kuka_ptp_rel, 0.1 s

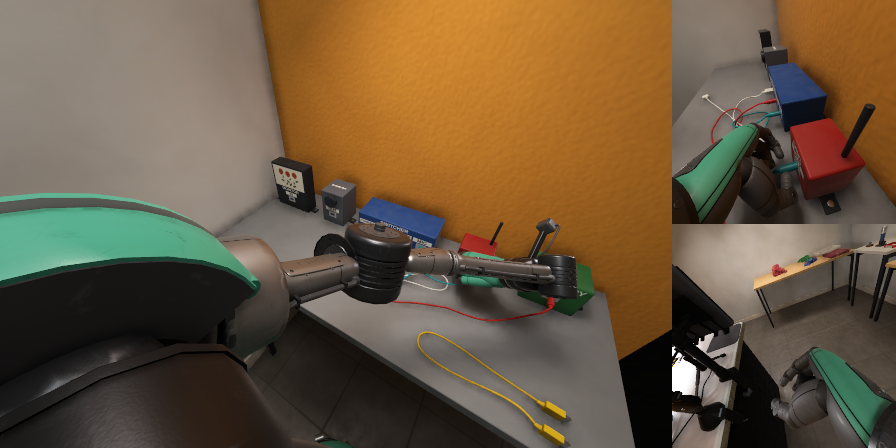R joints 38 22 -10 95 -20 -97 123, 611 -402 239, 77 -13 -63, -28 -95 -15, 10, tips 15 29 124, 15 65 125, 7 44 74, -10 40 66, -21 39 60. L joints 67 0 -81 46 24 -100 163, 610 103 44, 50 12 -86, 25 -97 1, 11, tips 18 -29 106, 18 -65 108, 6 -43 74, -10 -40 65, -22 -39 58. Torso joints 325. Base. Head 43 38. Camera 86 59 552, 54 54 -64, 69 -73 -4

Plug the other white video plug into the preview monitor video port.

R: GRIP(10.3)
L: PTP_REL {A1 0.16, A2 2.72, A3 -1.15, A4 6.55, A5 1.73, A6 -3.25, A7 2.32}
L: GRIP(11.0)
